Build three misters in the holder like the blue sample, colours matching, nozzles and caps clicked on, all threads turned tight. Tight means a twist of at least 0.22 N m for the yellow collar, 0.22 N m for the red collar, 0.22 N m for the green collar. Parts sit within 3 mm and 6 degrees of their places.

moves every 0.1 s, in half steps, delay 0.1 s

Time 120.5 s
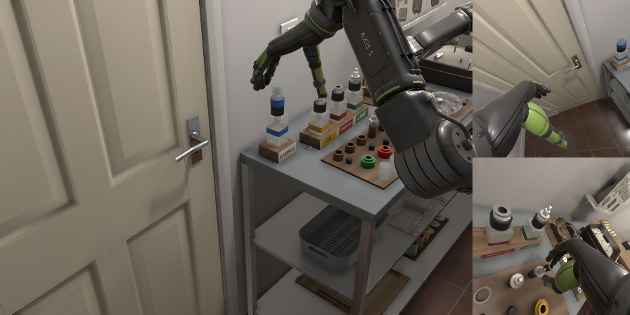C533 R614675604500600500504500600028t515525624i523568625m506568625r490540566l479539560e683609605 L525596464500600500585500448096t515512623i521394624m504394625r487393622l472396602e568594394

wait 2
R503518501t501502500i500499500m500499500
R506538504t501507499i500497499m500497499r500500498l500501498
R505542503t500502500i500499500m500499500r500500499l500501500
R503536501t500505499i500497499m500497499r500500498l500500499
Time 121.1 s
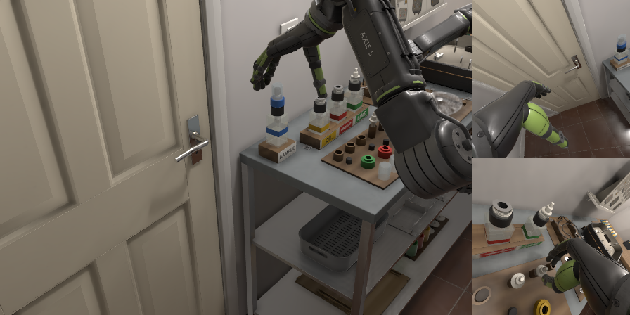C533 R614680605500600500504500600025t515527624i523567625m506567625r490540566l479539559e683610605 L526596464500600500585500448096t515512623i521394624m504394625r487393622l472396602e568594394

R502522499t500499500i500501500m500500501r500500501l500500501
Rt500503500i500499500m500498500r500500499l500500499
R502500499t500499500i500501500m500501500r500500501l500500501
Rt500504499i500498500m500498499r500500499l500500499
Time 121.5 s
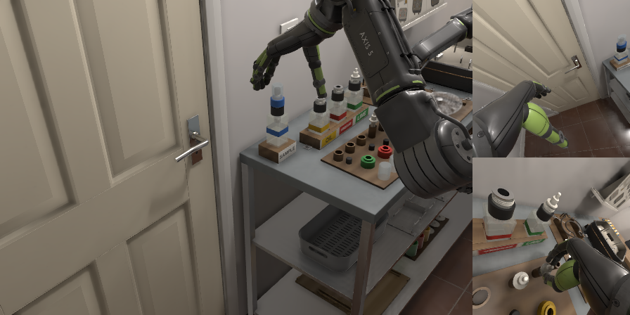C533 R614685605500600500504500600021t515530624i523566625m506565625r490540565l478539558e682612606 L525596464500600500585500448096t515512623i521394624m504394625r487393622l472396602e568594394

Rt500502500i500497500m500495500r500500501l500500501
Rt500502501i500497501m500496501
Ri500497500m500496500
Rt500502501i500496500m500495500
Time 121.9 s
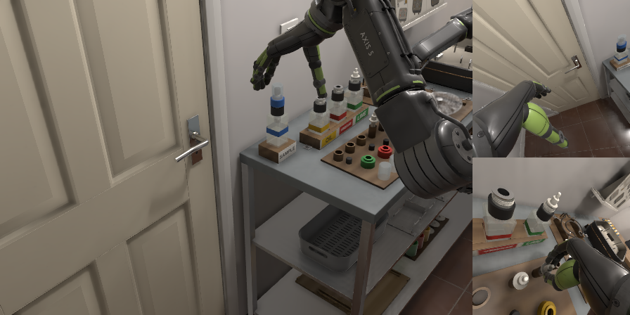C533 R614685605500600500504500600015t515532624i523563625m506561625r490540566l478539559e682613606 L526596464500600500585500448096t515512623i521394624m504394625r487393622l472396602e568594394

Rt500504500i500495500m500495500l501500500
Rt500505500m500495500
Rt500500499i500495500m500501500
Rt500502499i500498500m500499499
